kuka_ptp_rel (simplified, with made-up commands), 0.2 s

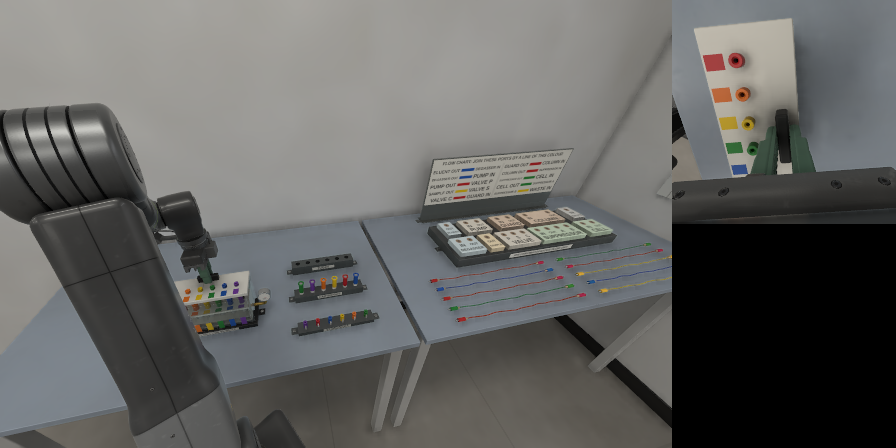R joints 8 32 87 0 61 112, 525 -133 160, 0 0 -100, 87 -49 0, 12. Torso joints 431. Base. Camera -102 -60 691, 62 -55 -56, -67 -74 0

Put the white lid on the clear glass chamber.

PTP_REL {A1 0.02, A2 0.43, A3 0.35, A4 0.00, A5 -0.78, A6 -0.02}
GRIP(0.1)
